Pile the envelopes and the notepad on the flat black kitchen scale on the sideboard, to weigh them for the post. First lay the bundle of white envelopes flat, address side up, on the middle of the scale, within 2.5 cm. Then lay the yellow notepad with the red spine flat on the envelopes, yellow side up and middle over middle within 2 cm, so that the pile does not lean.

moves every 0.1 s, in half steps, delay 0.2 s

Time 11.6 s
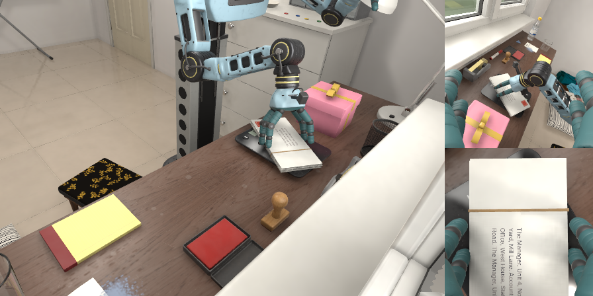C536 R546614414511591461404500473112t519434630i519565630m481563631r481437631e483593479 L587530475457533416412464531112t519566631i519434631m481434631r481566631e612563578

Rm500501500r500499500
Rm500503499r500497499
Rm500505498r500495498
Rm500509496r500491496
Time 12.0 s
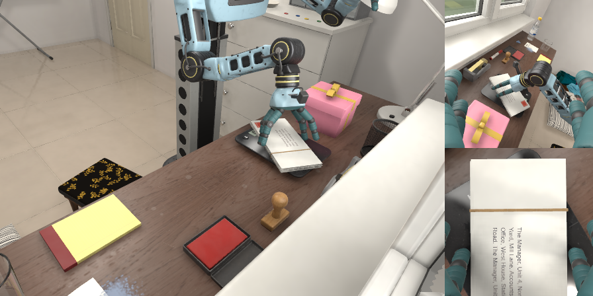C536 R546613414511591460404500473112t519425625i519575625m481565631r481435631e483593479 L587530475457533416412464531112t519566631i519434631m481434631r481566631e612563578

Rm500509495r500491495
R498496501r500493496
R498480501
R492462496m500502499r500498499e503490482
